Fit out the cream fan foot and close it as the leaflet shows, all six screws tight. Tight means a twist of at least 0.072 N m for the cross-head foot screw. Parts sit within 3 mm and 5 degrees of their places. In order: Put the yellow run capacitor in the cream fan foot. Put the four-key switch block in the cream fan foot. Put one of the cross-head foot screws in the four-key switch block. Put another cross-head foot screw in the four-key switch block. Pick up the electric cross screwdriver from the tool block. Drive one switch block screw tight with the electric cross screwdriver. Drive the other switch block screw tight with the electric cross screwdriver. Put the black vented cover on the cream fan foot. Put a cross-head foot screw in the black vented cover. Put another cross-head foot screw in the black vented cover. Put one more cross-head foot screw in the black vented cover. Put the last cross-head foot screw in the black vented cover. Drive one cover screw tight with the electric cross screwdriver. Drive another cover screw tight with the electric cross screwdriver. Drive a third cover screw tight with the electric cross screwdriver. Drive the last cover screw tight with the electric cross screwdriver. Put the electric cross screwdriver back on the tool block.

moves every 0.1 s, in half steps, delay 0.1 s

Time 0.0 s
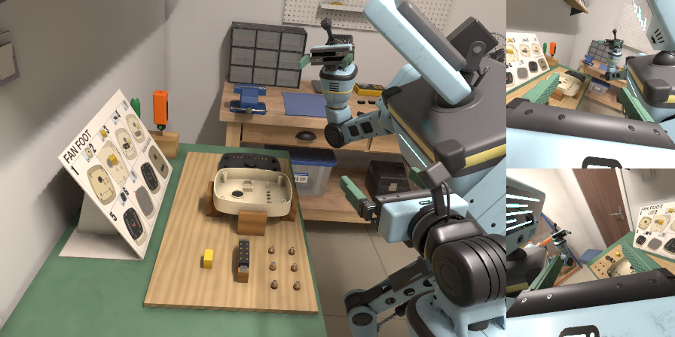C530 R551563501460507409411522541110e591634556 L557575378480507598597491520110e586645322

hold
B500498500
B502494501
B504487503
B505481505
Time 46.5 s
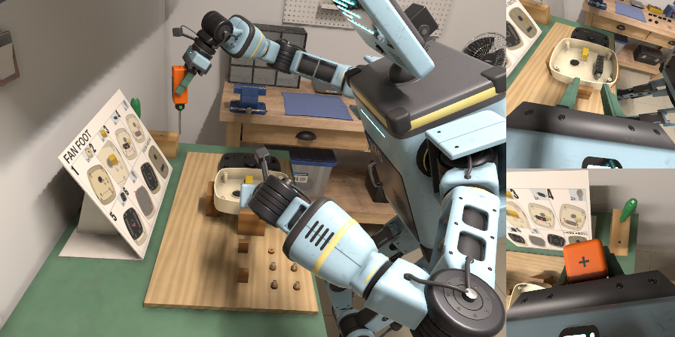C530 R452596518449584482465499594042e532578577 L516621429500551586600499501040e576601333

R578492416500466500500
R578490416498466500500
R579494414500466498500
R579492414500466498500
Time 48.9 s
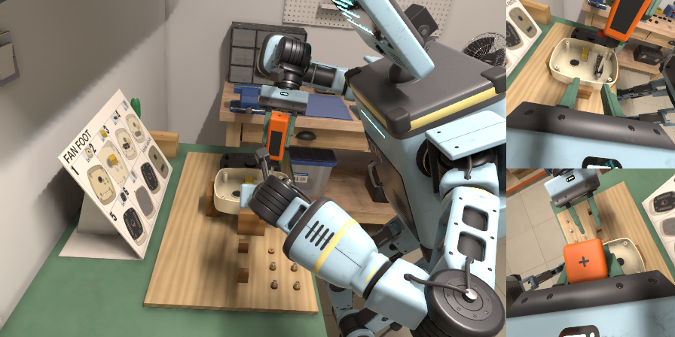C530 R522598446489585449402499519042e521578547 L516621429500551586600499501040e576601333

hold
R506504504498500500500
R509510509496500498500
R508510507
hold
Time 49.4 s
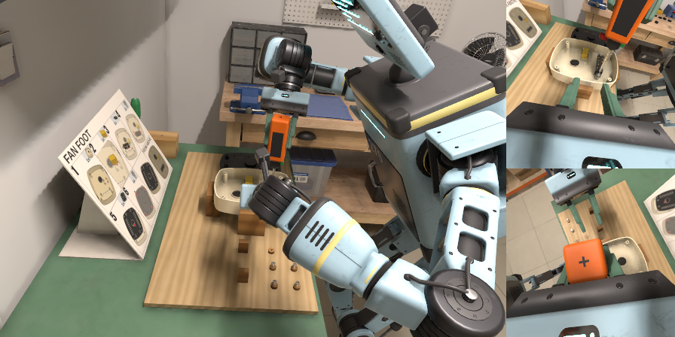C530 R523600447490584447402500519042e521579548 L516621429500551586600499501040e576601333

hold
R500500500
hold
hold
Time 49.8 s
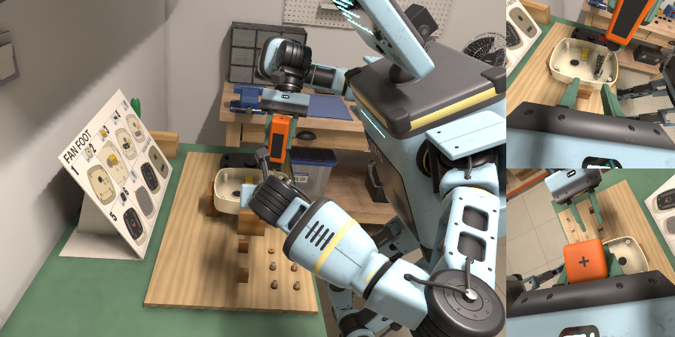C530 R523600447490584447402500519042e521579549 L516621429500551586600499501040e576601333

hold
R500500502
hold
R500502502
R500504500
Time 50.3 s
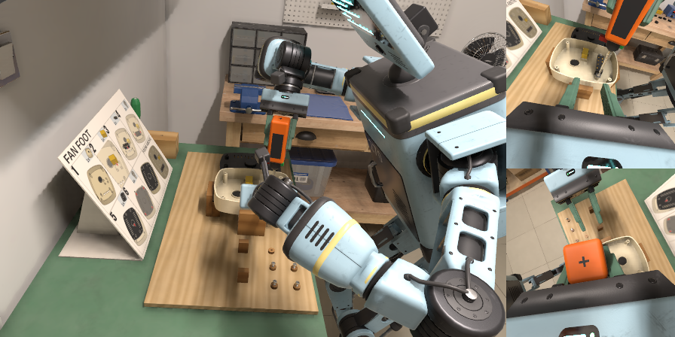C530 R523600447490584447402500519042e521580549 L516621429500551586600499501040e576601333

R500506500
R500506500
R500508502
R502508502
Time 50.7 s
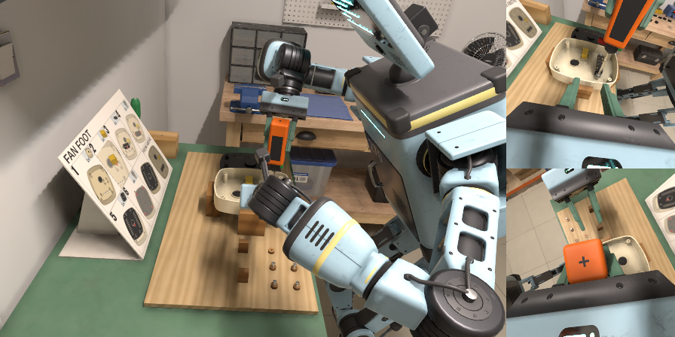C530 R523602447490584447402500519042e521581549 L516621429500551586600499501040e576601333

R500510500
R500514500
hold
hold
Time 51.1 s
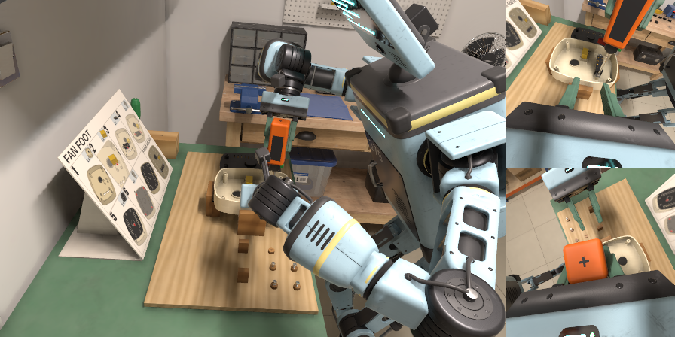C530 R523602448489584447402500519042e521581550 L517621429500551586600499501040e576601333

hold
hold
hold
R498514498
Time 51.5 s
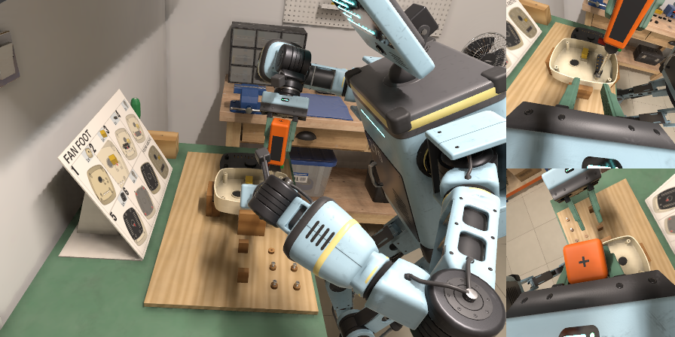C530 R523602448489584447402500519042e521581550 L516621429500551586600499501040e576601333

hold
hold
R500514500
hold
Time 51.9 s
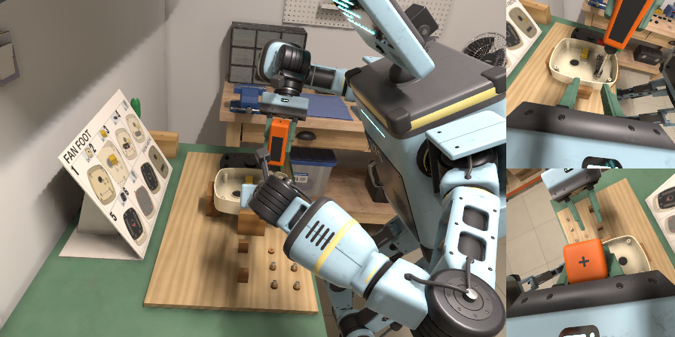C530 R523602448490584447402500519042e521581550 L516621429500551586600499501040e576601333

hold
hold
hold
hold
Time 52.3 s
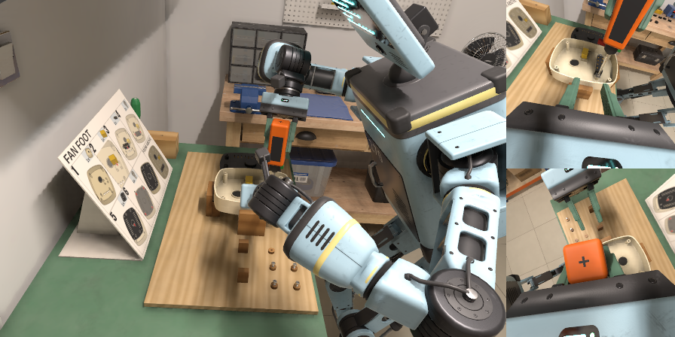C530 R523602448489584447402500519042e521581550 L516621429500551586600499501040e576601333

hold
hold
R500514498
hold
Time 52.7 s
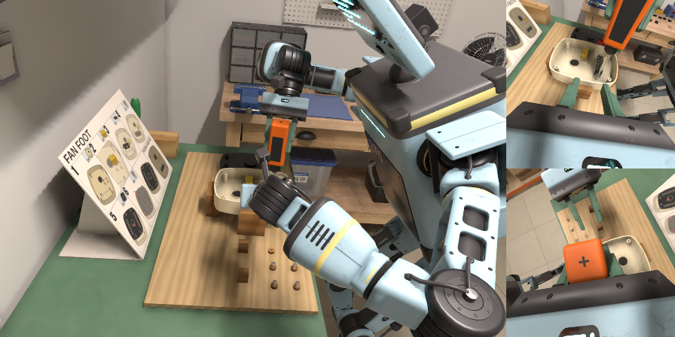C530 R523603448490584447402500519042e521582550 L516621429500551586600499501040e576601333

R498514500
R498514500
hold
hold
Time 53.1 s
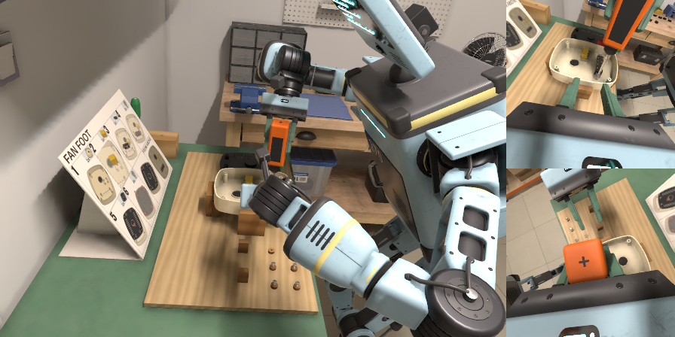C530 R523603448490584447402500519042e521582550 L516621429500551586600499501040e576601333

hold
R500514500
hold
hold
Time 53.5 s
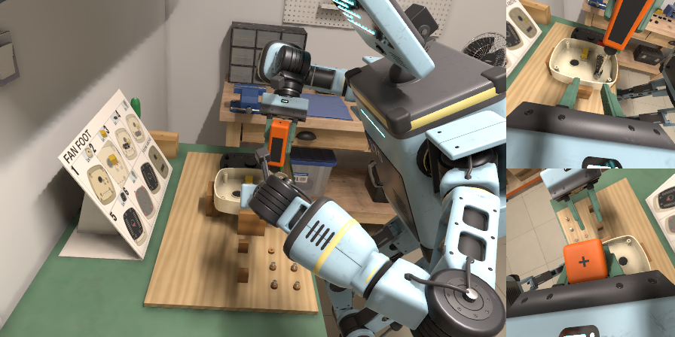C530 R523603448489584447402500519042e521582550 L516621429500551586600499501040e576601333

hold
R498514498
R498514500502504498500
R496514500
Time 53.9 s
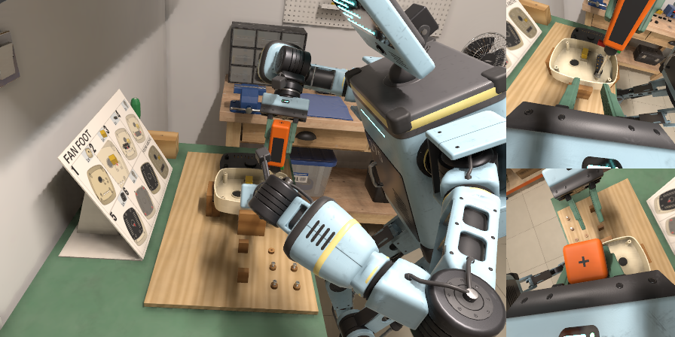C530 R523603448490584447401499517042e521582550 L517621429500551586600499501040e576601333

hold
hold
R498510500502502498500
R498508500502498498500
R498504500502496500500
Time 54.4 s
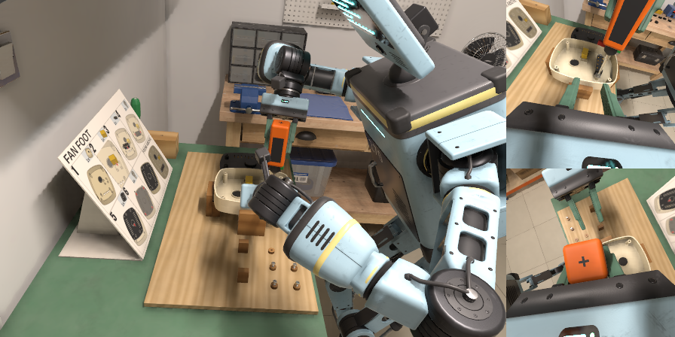C530 R523603448490584447401500517042e521582550 L516621429500551586600499501040e576601333

R500500500502494500500
R500496500
R500488500500500500500
R500470504500504502500
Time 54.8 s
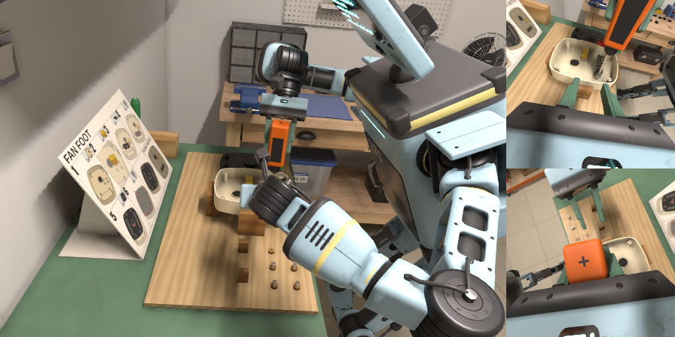C530 R523603447492584447401500514042e521582549 L516621429500551586600499501040e576601333

R501460512500508502500
R503468540
R501486572500504500500
R499494590e528504588
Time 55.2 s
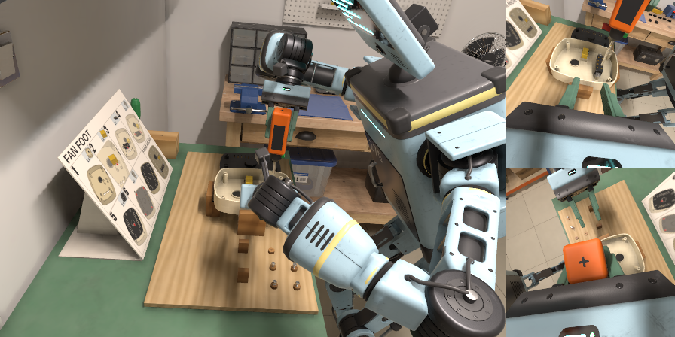C530 R523596453489584447402499518042e522578552 L516621429500551586600499501040e576601333

R500500588
R501510562
R501518536
R499514514
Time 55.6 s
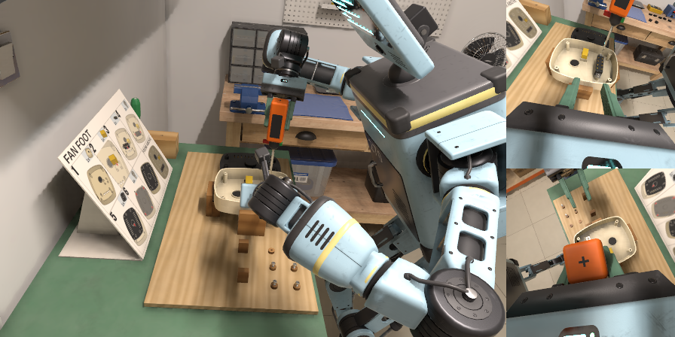C530 R523598469489584447402499519042e528581569 L516621429500551586600499501040e576601333

hold
R500502500
hold
hold
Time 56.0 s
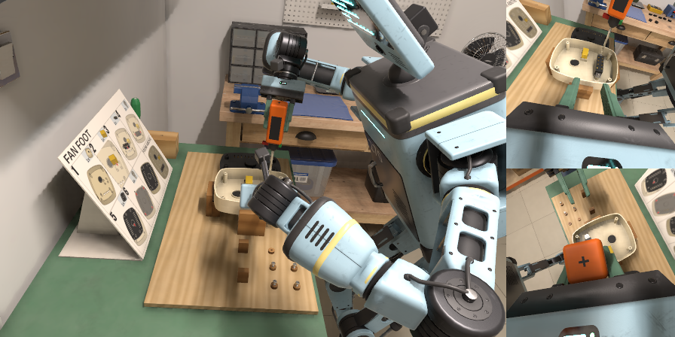C530 R523599470489584447402499519042e529582571 L516621429500551586600499501040e576601333

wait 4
R500500500
hold
hold
hold
R502502500
R502506500
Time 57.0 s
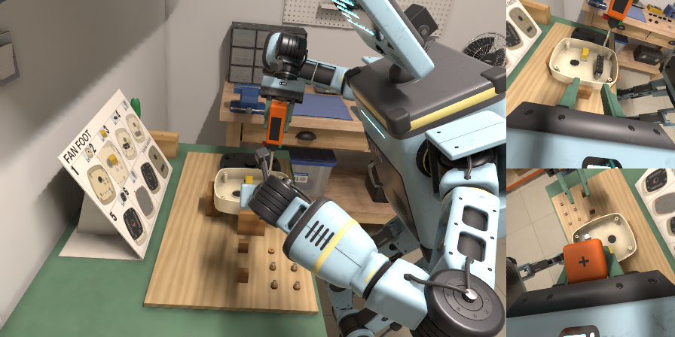C530 R523600470489584447402499519042e529582571 L516621429500551586600499501040e576601333

R500508500
R500506500
R500504500
R500506502
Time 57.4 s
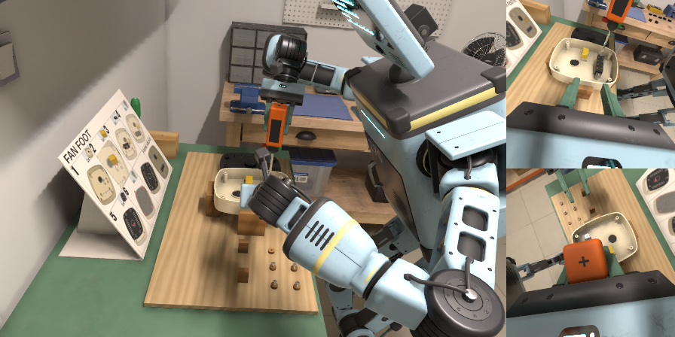C530 R523601470489584447402499519042e529583571 L516621429500551586600499501040e576601333

R500508502
R500510500
R500512500
R500516500
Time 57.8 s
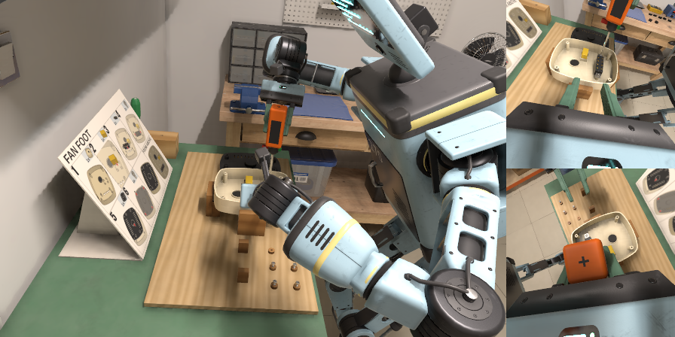C530 R523602470489584447402499519042e529584572 L516621429500551586600499501040e576601333

hold
hold
hold
hold
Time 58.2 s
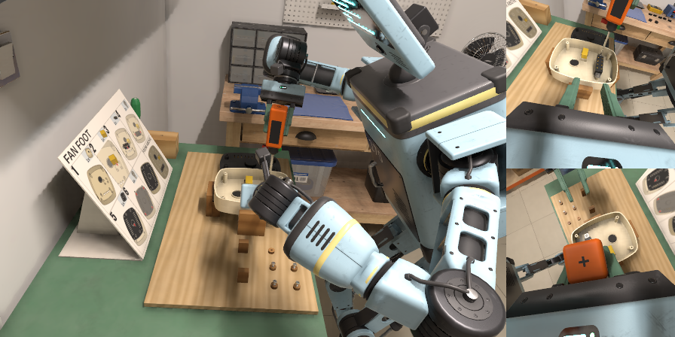C530 R523602471489584447402499519042e529584572 L517621429500551586600499501040e576601333

hold
R500516498
hold
hold
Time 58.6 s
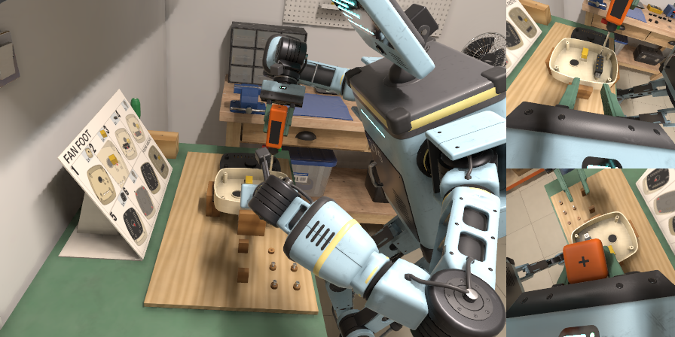C530 R523602471489584447402499519042e529584572 L517621429500551586600499501040e576601333

R498516500
hold
hold
R500516498
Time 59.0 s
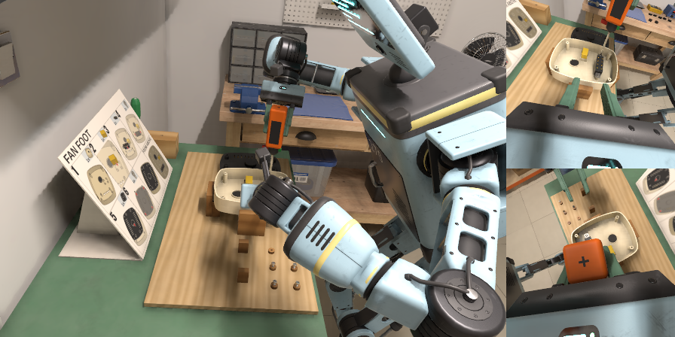C530 R523602471489584447402499519042e529584572 L517621429500551586600499501040e576601333

hold
hold
hold
hold
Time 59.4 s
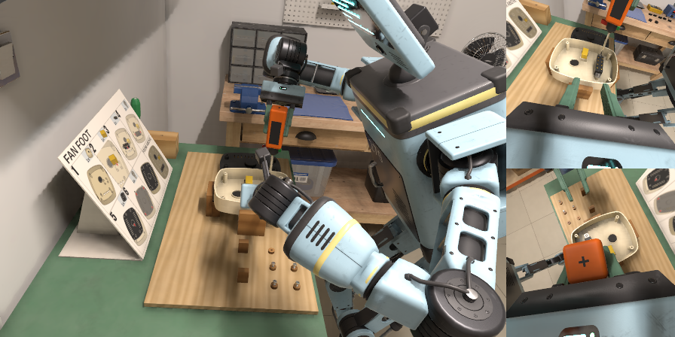C530 R523603471489584447402499519042e529584572 L517621429500551586600499501040e576601333

R500516500
hold
hold
R498516498
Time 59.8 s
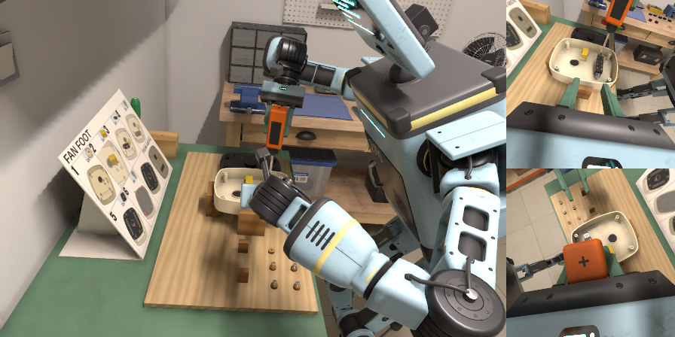C530 R523603471489584447402499519042e529585572 L517621429500551586600499501040e576601333

R498514498502502498500
hold
hold
hold
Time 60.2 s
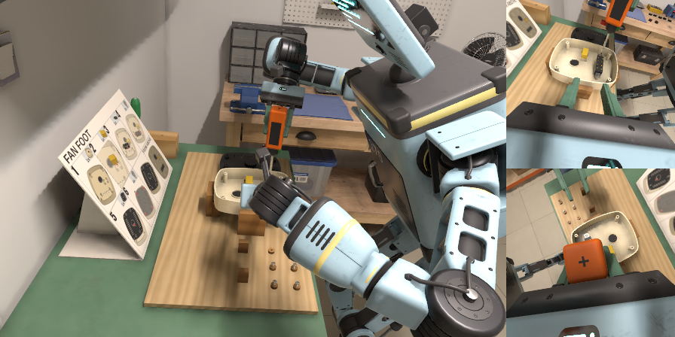C530 R523603470489584447402499518042e529585572 L517621429500551586600499501040e576601333

R500516500
hold
hold
hold
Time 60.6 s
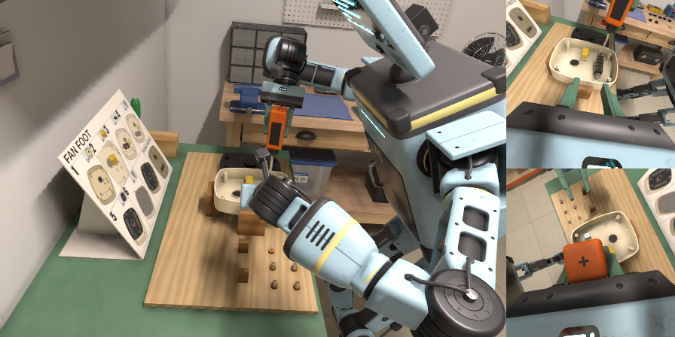C530 R523603470489584447402498517042e529585572 L516621429500551586600499501040e576601333

hold
R498514500500500498500
R498510500500498498500
R500506500502496498500
R500502500502494500500
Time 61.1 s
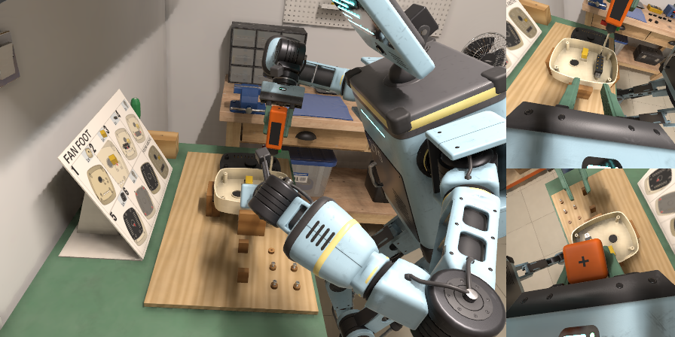C530 R523603470490584447401499517042e529585572 L516621429500551586600499501040e576601333

R500498500
R500490500
R500468500500502500500
R500450502500504500500 L500500504500500500503
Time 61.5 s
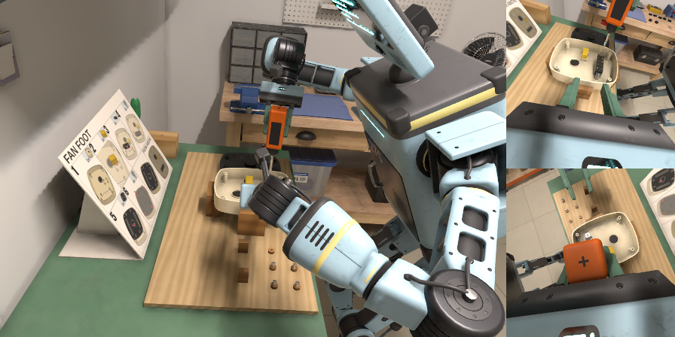C530 R523603470491584447401499514042e529585571 L516621429500551586600499501040e576601333

R493444508500506502500 L498504526494500500500
R481448517500510502500 L498506554488500499500
R455466539498514500500 L496506582482500501500e433488539
R431486561498518500500 L493508598478500500506e416480554
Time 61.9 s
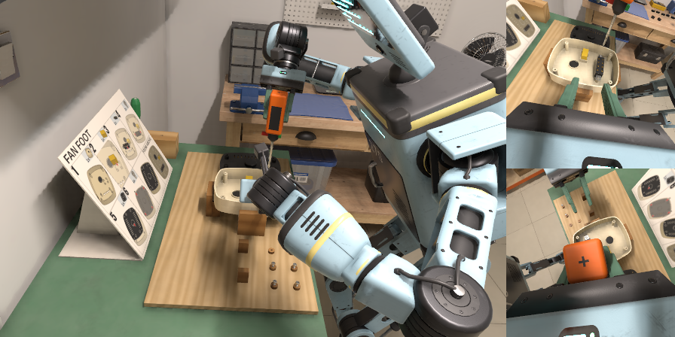C530 R521592472488584448402498519042e529579571 L516622435500555584600499501043e571601336

R418496574498520500500 L492510608476500500500e407476569
R418498574500520500500 L494510608474500500503
R421496570500520500500 L496508608474500500500
R421496570500520500500 L494510606476500500504
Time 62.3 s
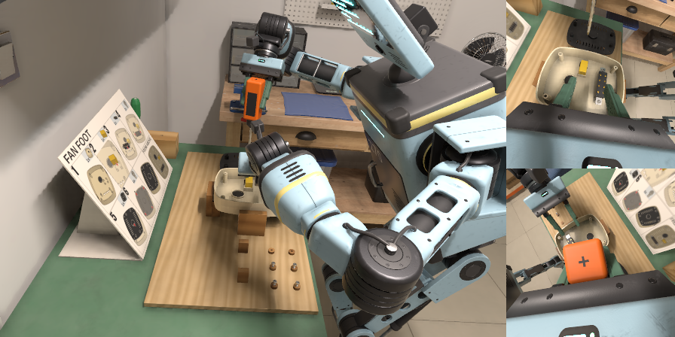C530 R505590486481584449406499533042e534580580 L515624457501569573600499500052e551596351

R421496570500520500500e518496523 L494510604476500500500
R421498570500520500500 L494508606476498500503
R421496570500520500500 L494508606476498502500
R420498572500522500500 L494510606476500502503e460460631
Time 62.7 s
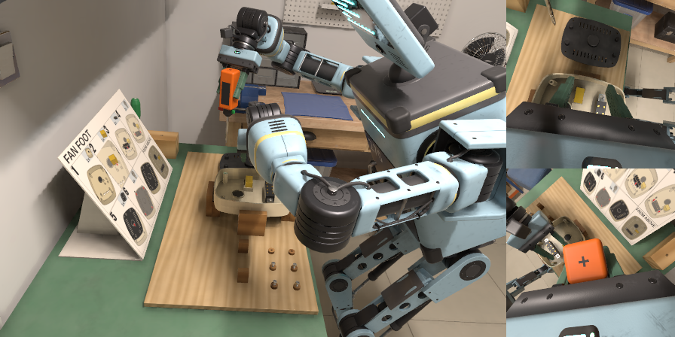C530 R487589501474584452411499546042e538580585 L513626480501581559600498501059e535590375

R425496569500520502500 L494518604478500500500
R429496563500518502500 L497528602480500501500
R444496552500514500500 L499544594
R459496537500512500500 L500554584
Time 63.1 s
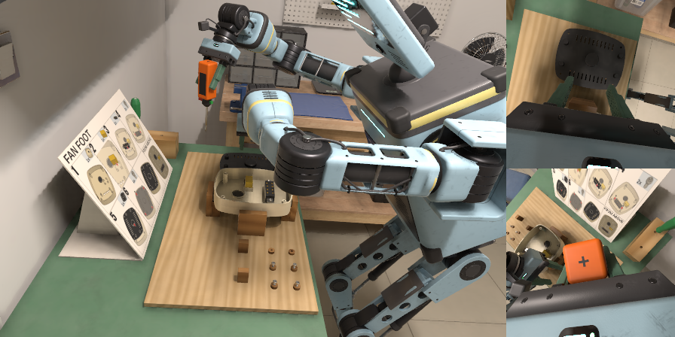C530 R469589518467584456420500560042e538580585 L512631506501590543600499500062e529585410

R479496516 L499554566500500500500
R494496504 L498540550
L500524526
L499508508
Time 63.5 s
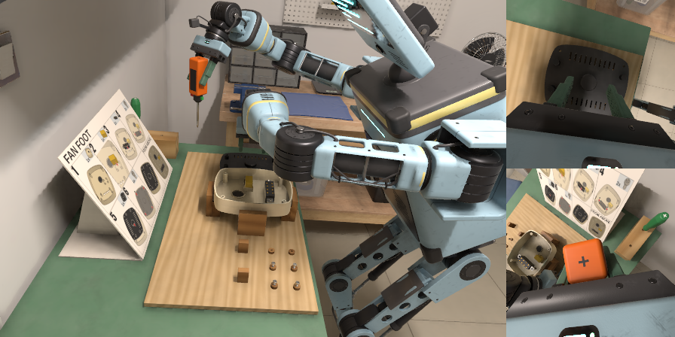C530 R465589521466584458422500563042e538580585 L512641519501591542600498501062e530589421

L500502500
hold
hold
hold
L500518498
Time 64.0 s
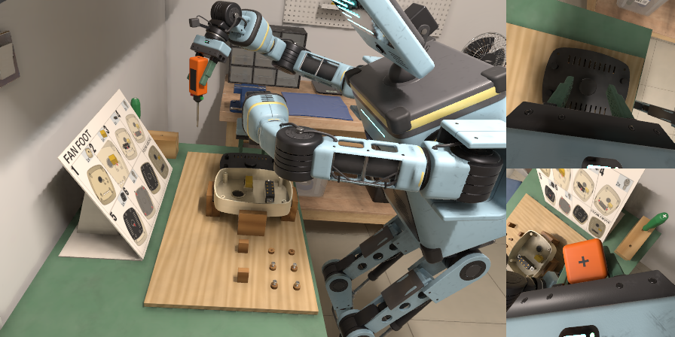C530 R465589521465584458422500563042e538580585 L512642520501591542600499501062e530590422

L498536496
L498538496
L500530498
L500526500
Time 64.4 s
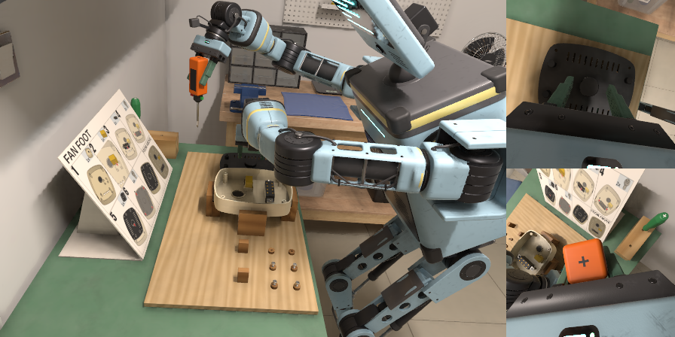C530 R465589521466584458422500563042e538580585 L512648519501591542600499501062e530593422

L500524500
L500516500
hold
hold
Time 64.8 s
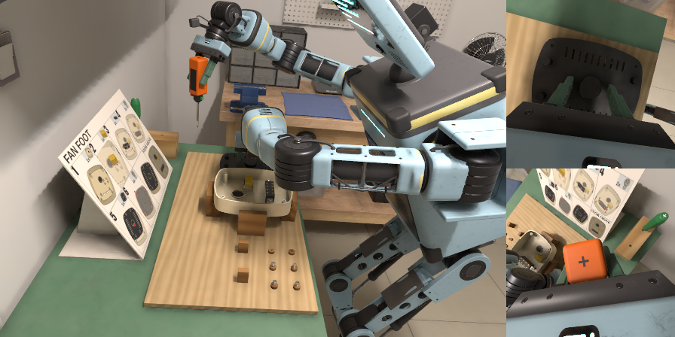C530 R465589521465584458422500563042e538580585 L512652520501590543600499501062e531596422

L500502500500500500460
L500502500500500500460
L502502500500500500460
L502502500500500500460
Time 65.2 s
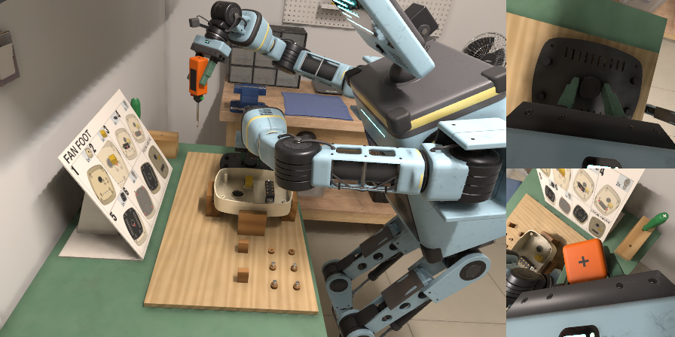C530 R465589521465584458422500563042e538580585 L512652519501590543600499501039e531595422

L500502500500500500490
L500502500500500500490
L500502500500500500490
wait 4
L500480500
L500454498
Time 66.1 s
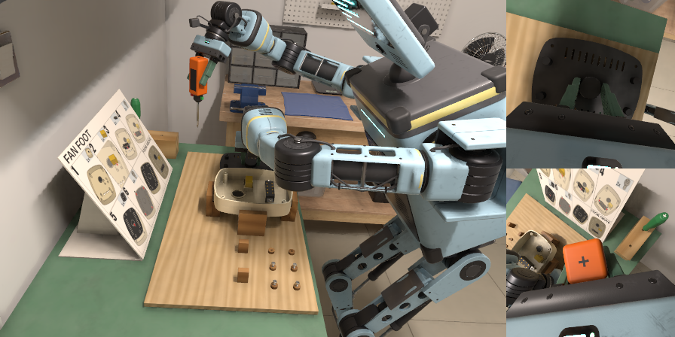C530 R465589521465584458422500563042e538580585 L512652519501591542600499501039e531596422

L501426490
L501410480
L500408466
L502420452500500498500
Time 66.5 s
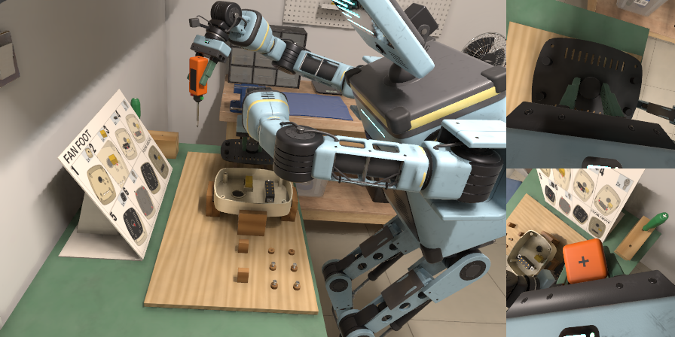C530 R465588521465584458422500563042e538580585 L512636516501591543600499501039e530588419

L503450428500500496500
L503484406500500496500e499492406
L502500396500500494500e503500402
L502502394500502494500
